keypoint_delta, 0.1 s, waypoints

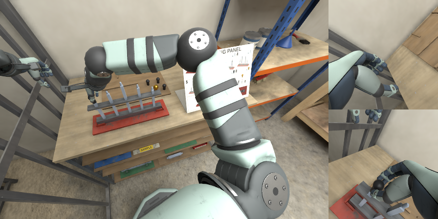R -302 378 366, -33 94 -12, -46 -5 89, 22, tips 13 20 104, 18 55 106, 4 54 105, -10 47 102. L -438 303 384, 0 99 16, 31 15 -94, 46, tips 13 -10 104, 18 -68 105, 3 -68 105, -11 -69 102. Base. Head -30 52. Camera 575, 0 78 62, 100 0 0

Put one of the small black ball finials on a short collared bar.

R500500500t500501500i500501500m500500500r500502500 L500500500501500496499499504t500500500i500500500m500500500r500499500 B500500500 E498500
